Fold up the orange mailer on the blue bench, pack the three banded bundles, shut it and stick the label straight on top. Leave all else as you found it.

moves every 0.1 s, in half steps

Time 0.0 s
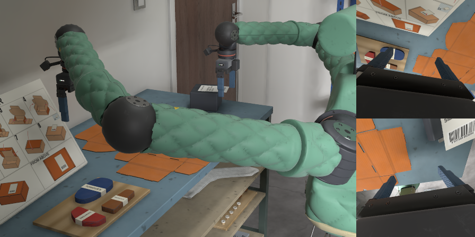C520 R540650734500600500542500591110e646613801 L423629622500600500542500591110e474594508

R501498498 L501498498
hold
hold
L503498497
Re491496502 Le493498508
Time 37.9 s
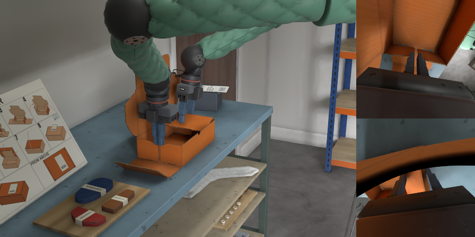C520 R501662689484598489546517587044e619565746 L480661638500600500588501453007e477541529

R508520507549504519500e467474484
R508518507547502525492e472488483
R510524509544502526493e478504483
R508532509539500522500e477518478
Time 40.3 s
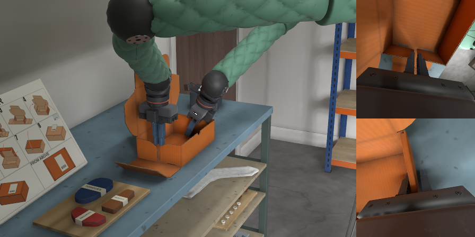C520 R504674693461588525546495589023e616566744 L480661638499600500588501453007e477541530

R498530506516500503500
R497528503509502505500
R498514501504502507500e491516489
R496502501502504509500
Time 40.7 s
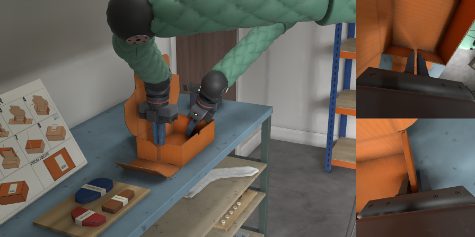C520 R504674693462588527545492589023e615565743 L480661638500600500588500453007e477541530

R498500501
R498502501504502507500
R499502502
hold
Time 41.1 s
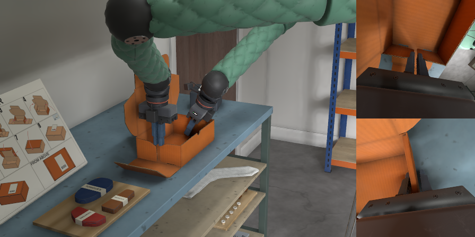C520 R504673693459587528545493589023e615564744 L480661638500600500588500453007e477541529

L502498499
L502484499
L503466497501498498504
L495452482503480497503e503484478
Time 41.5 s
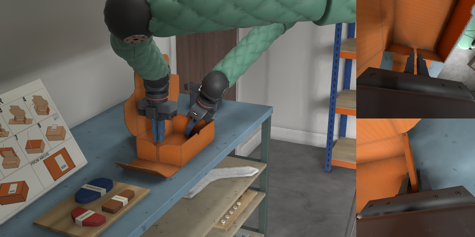C520 R504673693459587528546493589023e616564744 L480657638500600501589500454008e477540527

L485454460506460495503
L471470439510436495496
L461490423511416493489
L453506415512408489500e525516409
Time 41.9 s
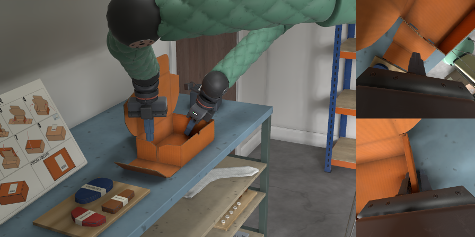C520 R504673693459587528546493589023e616564744 L473652624503600508600497503000e481539510

L452510418511406485500e525514424
L451516427508408480500e523516438
L452522431506408475500e519514451
L454528438505414470500
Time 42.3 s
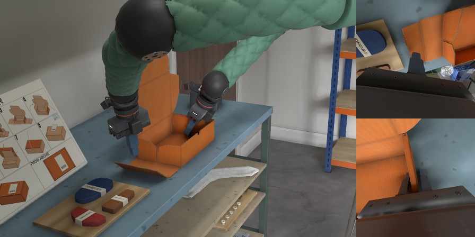C520 R504673693459587528546493589023e616565744 L464656611509598517580483557000e487541493

L456532447505422468500
L471548466506442473500
L489558488507468483500
L503550505504486493500
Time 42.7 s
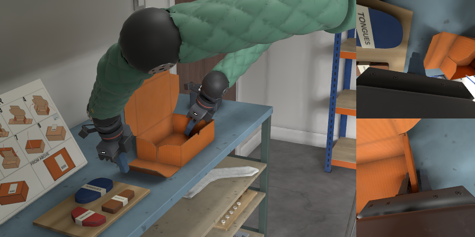C520 R504673693459587528546493589023e616565744 L457668603519594528544467583000e489546489

L506534508503496497500e488518532
L506514506
hold
hold
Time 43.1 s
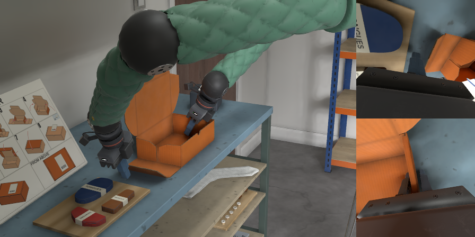C520 R504673693459587528546493589023e616565744 L457671604519594529543466583000e488547491

hold
L503502505509500497510
L505504512517500493514
L514486523522500488500
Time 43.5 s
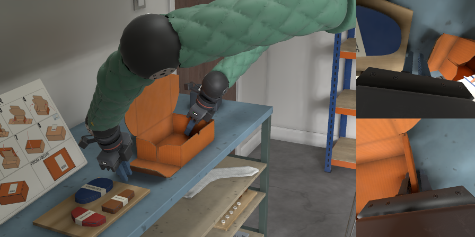C520 R504673693459587528546493589023e616565744 L458672606523591536542458580014e489549491

L522458536525500487509
L529446549527500485500
L533448558529500486511
L533460558527500487500e495520517
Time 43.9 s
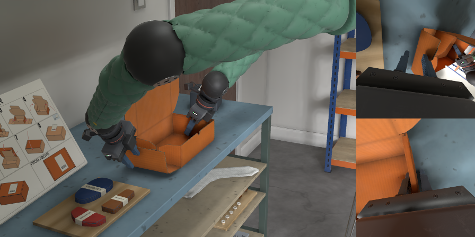C520 R504673693459587528546493589023e616565744 L463662616531579553537439570034e490551488

L530470553522500488512
L529472549514500494500
L529470549504500499512
L532474554493500504500
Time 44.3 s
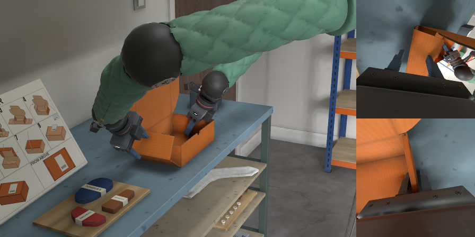C520 R504673693459587528546493589023e616565744 L468657626534574558534433565057e489553490

L533486556483500509508e470482566
L534496560476500511500
L534500560471500514500
L533506558468500517500
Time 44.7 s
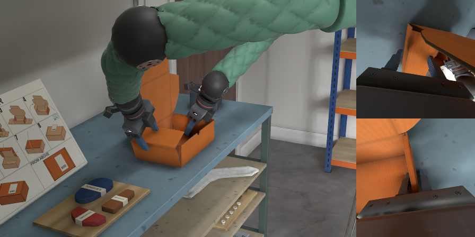C520 R504673693459587528546493589023e616565744 L475656639527585544539448576065e483547504

L529510550465500519490
L520518531465498525500e472468613
L508526509467496532487e480468594
L502526494473494540500e487480571
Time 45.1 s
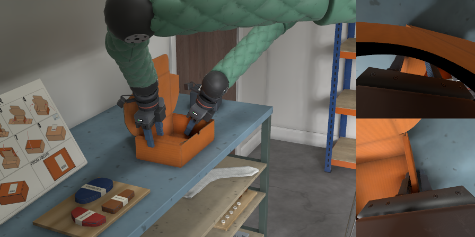C520 R504673693459587528546493589023e615564744 L477661644508597523545476586051e478539523

L500526492482494547491e493512550
L499520489488496553500e497528539
L499520489492496554492
L499524489494498553493
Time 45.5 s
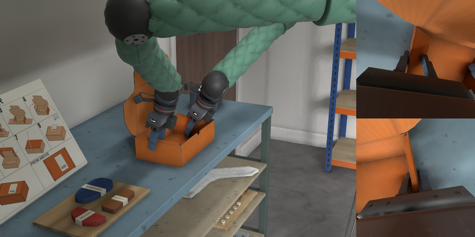C520 R504673693459587528546493589023e615565744 L477664642477596515546497589035e477541529

L498532491496500547500
L499526489490502539500e500546540
L499512489486502531500e501544530
L497504489491502516500e502530513
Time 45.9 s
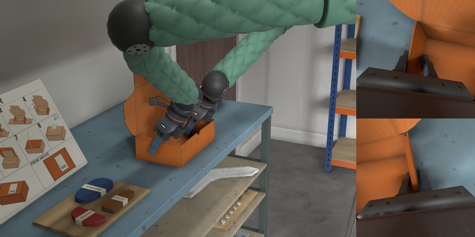C520 R504673693459587528546493589023e615564744 L476668641451586511546515588037e477548535

L499502489501500502490e503520490
L499500489510500495481e504512474
R504506501 L499502489516500490472e505508464
L498512491517500491500
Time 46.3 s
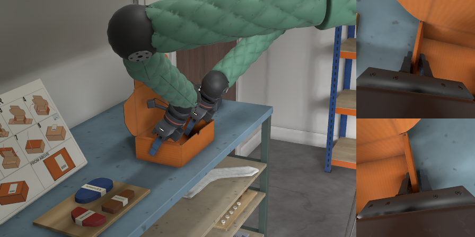C520 R504673693460587528546493589023e615564744 L475669640453586519547506588014e478550529

L501526496515500492500
L503536497507498496500
L503542497
L502536499
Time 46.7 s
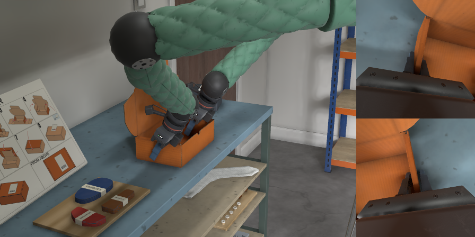C520 R504673693459587528546493588023e615565744 L475673639455586523546500589009e479553525

L502536501498500499497
L500534500
L498534499502500501505
L498532499503500503500
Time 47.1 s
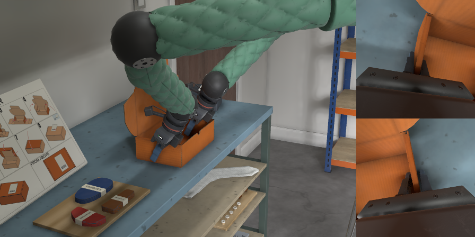C520 R504673693459587529546493588023e615565743 L476674639457587522546501589009e479554526

L498532499503500503514
L498532499500502506500e500520521
L496530499495500511500
L494530498492500514500
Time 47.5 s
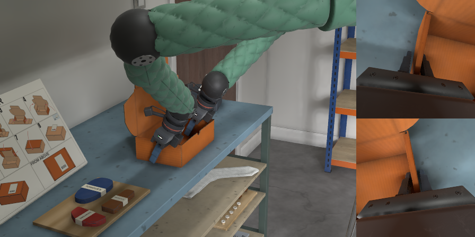C520 R504673693459587528546493588023e615565743 L476674639458589520547503588023e479552527

L492530498488498517500
L494530498491498516500
L496526501
L495514503503496509500
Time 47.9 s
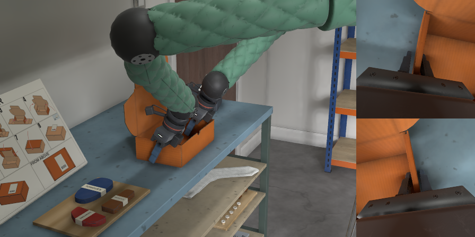C520 R504673693459587528546493588023e615565743 L476674638456588516548508587023e478552530

L497502503506496508500
L498500501
L498502501
hold
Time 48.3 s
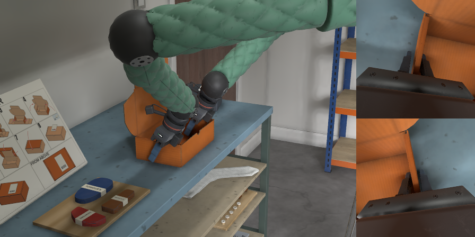C520 R504673693459587528546493588023e615565744 L475673639455587518547506588023e478553528

hold
L501484498501498504509e499496510
L501458498501498502530e498482499
L502418499e498464485
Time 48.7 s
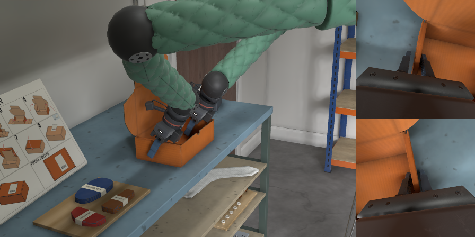C520 R504673693459587528546493588023e615565744 L475668639453587518546506588038e478550527

L501390496499502502532e499450475
L487396479494516498500e504442453
L472426460487534496506e508444438
Re496514493 L457466441481550492500e513452435
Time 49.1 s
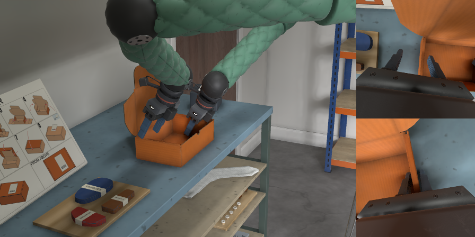C520 R504673693459587528546493588023e615564744 L471650633458588520561511579065e480538516

Re497514495 L450494430478560491500e515460438
Re499514496 L447504427478564489507e516464448
Re499516496 L449506428478564489500e512470460
L449504428478562491506e510474474
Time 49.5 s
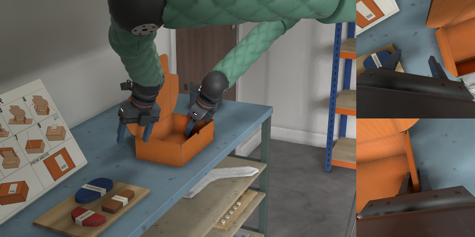C520 R504673693459587528546493588023e616565744 L460651619475594522589514543078e484530502

L451506427478562491500e507480483
L453504427478560491500e505484489
Re492508491 L451504429478560491507e503500489
L451504427478562491500e505530483
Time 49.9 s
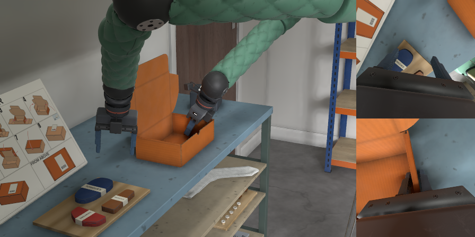C520 R504673693459587528546493588023e616565744 L448652603489598514599511499085e486527495

L448504424478564491500e506544479
Re494514492 L450512422478562491503e506552487
L456522432480556492500e499548504
L467532450485542493500e492536520
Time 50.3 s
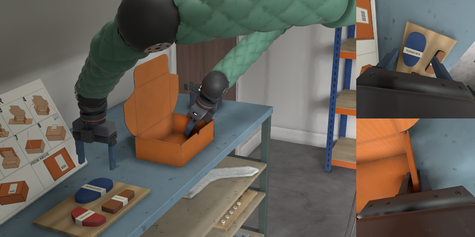C520 R504673693459587528546493588023e616564744 L438656588500600502591501458088e489536489

L484534476492522498500
L498526493
L504514499
L502502499
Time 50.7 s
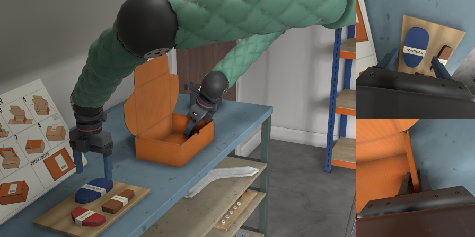C520 R504673693459587528546493588023e616564744 L437661586500600500588500452088e488539491

hold
hold
L499520498
L497544495
L500554494
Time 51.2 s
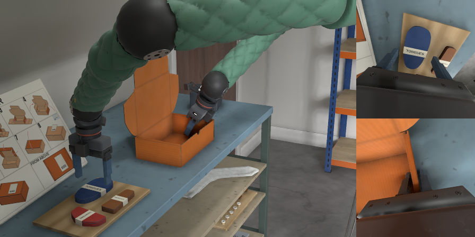C520 R504673693459587528546493588023e615564744 L436666586500600500588500452088e487541492

L501546496500498500460
L502526499499500502460
L502510499499500502460
L502498501500500500460
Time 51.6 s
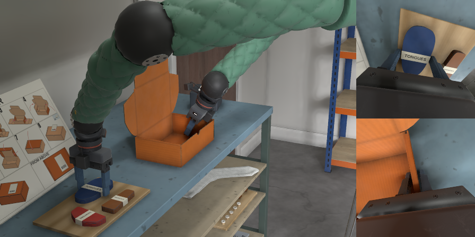C520 R504673693459587528546493588023e616564744 L436673585500600500588500452075e487543495

L502498499500500500460
L502498501500500500490
L504498499500500500490
L504498499500500500490
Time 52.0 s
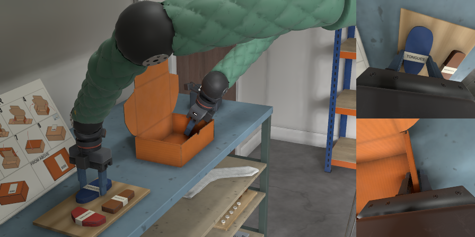C520 R504673693459587528546493588023e615564744 L436673585500600500588500453056e487543495

L504498499500500500490
L502498501500500500490
L502498501500500500490
L504498501500500500490
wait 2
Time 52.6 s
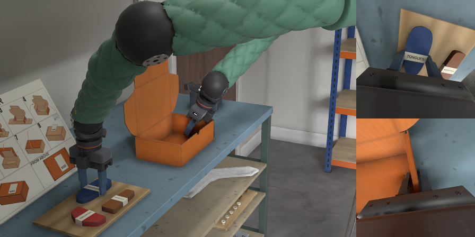C520 R504673693459587528546493588023e615564744 L436673586500600500588500453053e487544495

L502478499e493494515
L506456502
L520434517
L541430536
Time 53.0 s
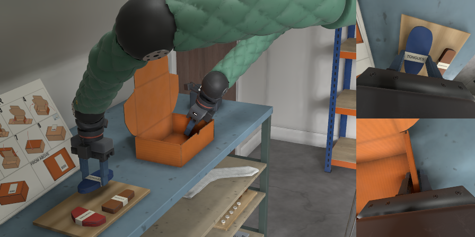C520 R504673693459587528546493588023e616564744 L438664588500600500588500453053e487540492

L567438560
L589456579e484492539
L599466587500498500500e477488554
L600464589
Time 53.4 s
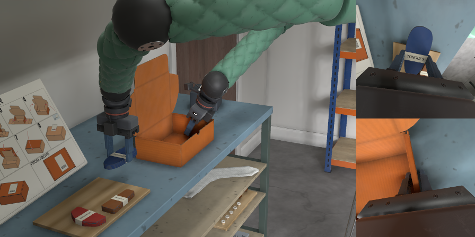C520 R504673693459587529546493588023e615564744 L454656602500600500588501453053e486537496

L598466584
L598464590e475498574
L591474592e473496590
L583478598e473500603
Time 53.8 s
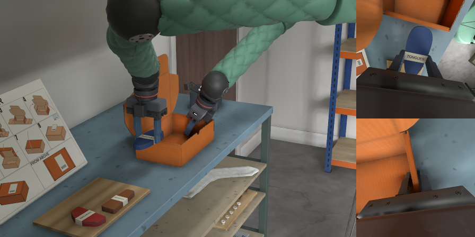C520 R504673693459587528546493588023e615564744 L475650623500600500589500454053e481535508

L576486609e474508613
L570494615e477510625
L561504617500498500500e482518628
L551510616e488522628
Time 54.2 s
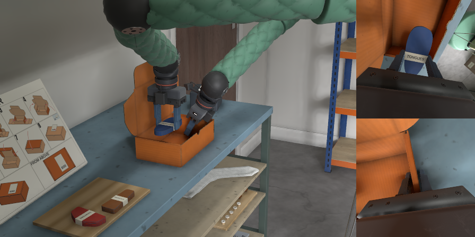C520 R504673693459587528546493588023e615564744 L488650647500600500589500454053e477536532

L539540593e495534613
L526566564e501546594
L514590529e504560562
L505594510e506560548
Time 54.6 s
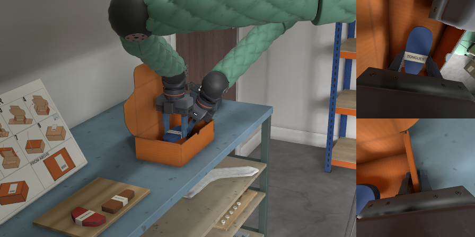C520 R504673693459587528546493588023e615564744 L493665659500600499589500454053e476544550

L502576499e506548529
L502550499502500501528e505536525
L502526499
L502510501
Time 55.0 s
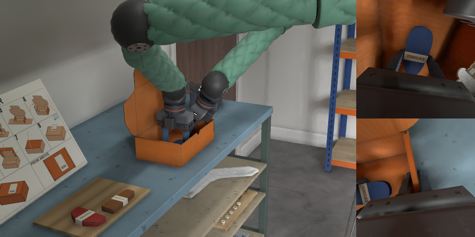C520 R504673693459587528546493588023e615564744 L493675659500600500589500454061e477550553

hold
L502498499
hold
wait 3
L502474499
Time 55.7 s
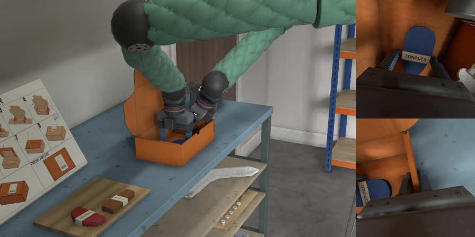C520 R504673693459587528546493588023e615564744 L493675659500600500589500454081e477551553

L502448499
L501410498e496462486
L499390489500498500500e495446475
L484404457500488500500
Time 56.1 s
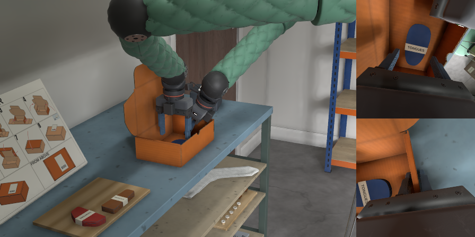C520 R504673693459587528546493589023e615564744 L492659658500600501589501455081e476542548

L467438417498478499497
L453470387498468499500
L447484379500464500500e513496389
L444492374500460500500e518494393
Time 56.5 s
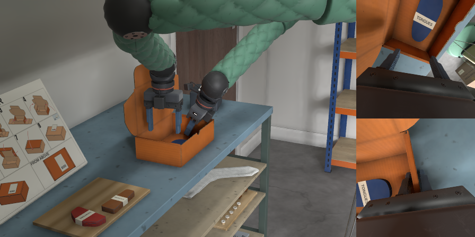C520 R504673693459587528546493589023e615564744 L483651637500600501597500474078e478538524

L444494376500456500495e523498396
L442498376498454499500e528500395
L440502375498452499500e532508403
L439502377500452500500e535508406
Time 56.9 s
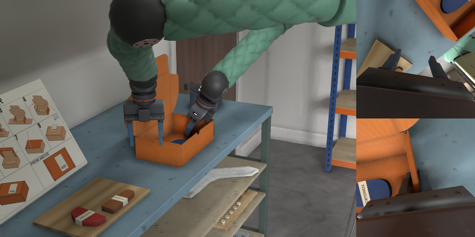C520 R504673693459587528546493589023e615564744 L470651611500600500600500507073e485537499

L440502379499452502495e537506413
L438506375498450501500e536506421
L435502378500450500497e535500431
L437506378500450500500
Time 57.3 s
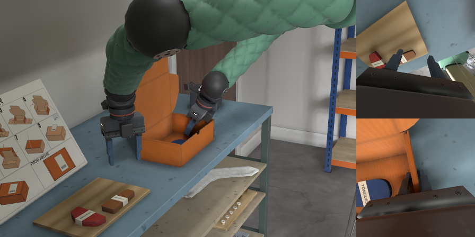C520 R504673693459587528546493588023e615564744 L459652589500600500593500537065e494537479

L437504378500448500497
L439504379498448499500
L435502382499448502500
L445512398499456502500
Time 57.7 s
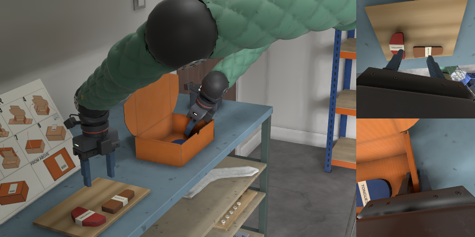C520 R504673693459587528546493588023e616564744 L443654560500600500569500572062e503538465

L463524424500466500500
L481532461500482500500
L495532488
L501518502498500501500
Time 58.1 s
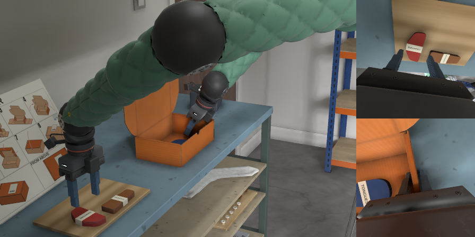C520 R504673693459587528546493588023e616564744 L437660549500600501557499582062e505539463

L504504501
hold
hold
L499520498500500500504e479500527
